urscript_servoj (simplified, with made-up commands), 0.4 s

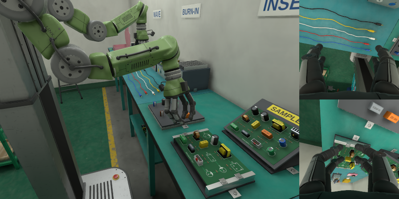R joints -8 -23 35 85 122 114 128, 422 -235 892, 12 -34 -93, 93 36 -1, 28, tips 19 -22 147, 18 22 146, -18 22 146, -18 -22 146. L joints 23 -19 63 70 117 151 -166, 429 348 1017, -1 0 -100, 18 -98 0, 126, tips 18 74 147, 18 -74 147, -18 -74 147, -18 74 147. Torso joints 847. Base. Camera 165 -694 1227, 25 86 -44, 96 -29 -3
right: servoj([-0.1482, -0.3959, 0.6100, 1.4907, 2.1305, 1.9846, 2.2325])
right: rq_move(198)
right: set_thumb([0.019, -0.022, 0.147])
right: set_index([0.018, 0.022, 0.146])
right: set_middle([-0.018, 0.022, 0.146])
right: set_ring([-0.018, -0.022, 0.146])
left: servoj([0.4048, -0.3391, 1.1015, 1.2245, 2.0395, 2.6392, -2.8950])
left: rq_move(0)
left: set_thumb([0.018, 0.074, 0.147])
left: set_index([0.018, -0.074, 0.147])
left: set_middle([-0.018, -0.074, 0.147])
left: set_ring([-0.018, 0.074, 0.147])
set_torso([0.847])
set_base([0.000, 0.000, 0.0000])

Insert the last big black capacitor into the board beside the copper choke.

right: servoj([-0.4859, -0.3154, 0.5683, 1.4317, 2.0859, 1.9471, 2.2881])
right: rq_move(199)
right: set_thumb([0.019, -0.023, 0.147])
right: set_middle([-0.018, 0.021, 0.146])
right: set_ring([-0.018, -0.021, 0.146])
left: servoj([0.4056, -0.3390, 1.1010, 1.2249, 2.0407, 2.6391, -2.8952])
set_base([0.000, 0.000, 0.0001])
